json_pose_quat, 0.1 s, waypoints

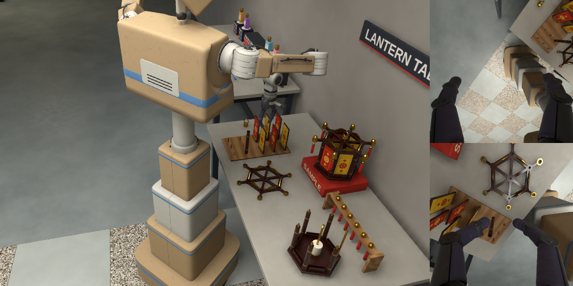R 306 -252 301, -1 0 -100, -98 18 1, 36, tips 0 -27 146, 0 26 147. L 352 281 571, 0 0 -100, 0 -100 0, 126, tips 0 75 146, 0 -74 147. Base. Camera -935 -845 1231, 64 46 -62, 60 -80 2
{"right": {"position": [0.306, -0.252, 0.301], "rotation": [0.004, 0.641, -0.767, -0.001], "gripper": 0.036, "thumb": [0.000, -0.027, 0.146], "index": [0.000, 0.026, 0.147]}, "left": {"position": [0.352, 0.281, 0.571], "rotation": [0.001, -1.000, 0.000, 0.001], "gripper": 0.126, "thumb": [0.000, 0.075, 0.146], "index": [0.000, -0.074, 0.147]}, "base": [0.000, 0.000, 0.000]}

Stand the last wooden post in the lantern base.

{"right": {"position": [0.349, -0.164, 0.275], "rotation": [0.001, 0.636, -0.772, -0.002]}, "left": {"position": [0.352, 0.282, 0.571], "rotation": [0.000, -1.000, 0.000, 0.000]}, "base": [0.000, 0.000, 0.001]}
